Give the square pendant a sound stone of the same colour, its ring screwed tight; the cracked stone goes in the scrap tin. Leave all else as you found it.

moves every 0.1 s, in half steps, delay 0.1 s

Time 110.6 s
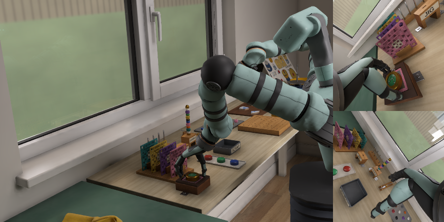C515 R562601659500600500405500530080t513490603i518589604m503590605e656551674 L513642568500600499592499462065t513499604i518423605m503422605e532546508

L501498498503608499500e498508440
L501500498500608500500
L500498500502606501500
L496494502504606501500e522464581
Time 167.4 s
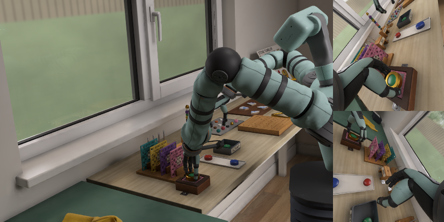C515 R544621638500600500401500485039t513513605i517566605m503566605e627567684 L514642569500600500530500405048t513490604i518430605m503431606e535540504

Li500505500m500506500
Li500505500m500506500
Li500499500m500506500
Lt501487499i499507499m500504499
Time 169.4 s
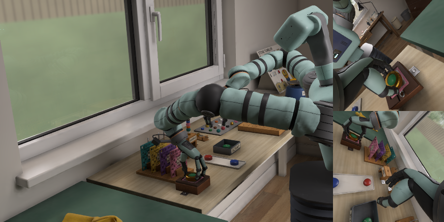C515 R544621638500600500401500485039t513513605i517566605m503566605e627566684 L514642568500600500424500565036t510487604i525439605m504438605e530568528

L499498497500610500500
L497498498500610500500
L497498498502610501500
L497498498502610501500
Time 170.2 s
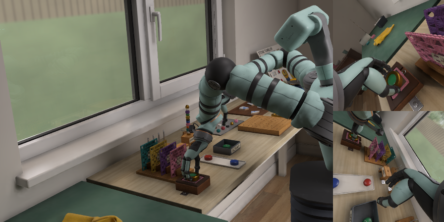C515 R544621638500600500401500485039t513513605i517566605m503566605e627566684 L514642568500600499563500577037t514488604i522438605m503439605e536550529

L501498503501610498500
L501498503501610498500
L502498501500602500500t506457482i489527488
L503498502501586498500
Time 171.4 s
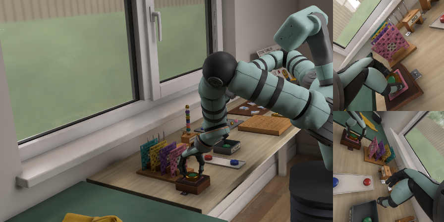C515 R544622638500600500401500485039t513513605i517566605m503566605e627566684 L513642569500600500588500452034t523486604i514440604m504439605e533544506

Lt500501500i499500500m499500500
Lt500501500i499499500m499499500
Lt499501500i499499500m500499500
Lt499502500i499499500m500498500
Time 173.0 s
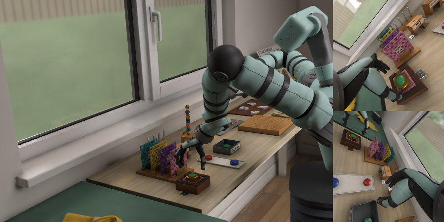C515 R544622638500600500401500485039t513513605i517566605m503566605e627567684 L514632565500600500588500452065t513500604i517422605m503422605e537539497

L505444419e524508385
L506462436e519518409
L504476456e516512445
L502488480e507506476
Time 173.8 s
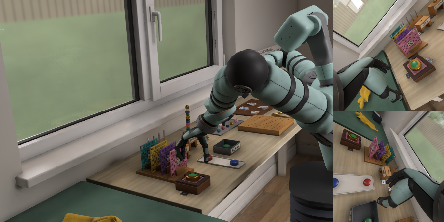C515 R543621638500600500401500485039t513513605i517566605m503566605e627566684 L515619547500600500588500452066t513500604i517422605m503422605e543540470

hold
hold
hold
hold
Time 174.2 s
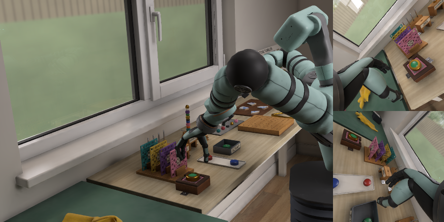C515 R543621638500600500401500485039t513513605i517566605m503566605e627566684 L515619547500600500588500452066t513500604i517422605m503422605e543539470

hold
hold
hold
hold
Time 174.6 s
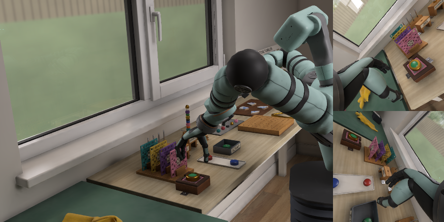C515 R543621638500600500401500485039t513513605i517566605m503566605e627566684 L515619547500600500588500452066t513500604i517422605m503422605e543539470

done
